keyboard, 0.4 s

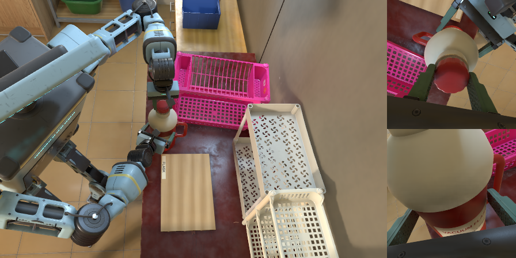R -46 1079 643, 31 42 85, 94 2 -35, 107. L -36 934 667, 0 100 0, -99 0 -14, 49. Base. Camera 1211, 8 85 52, 100 -9 0

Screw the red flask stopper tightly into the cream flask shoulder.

R> x10 L> a1 f1 e47 x10
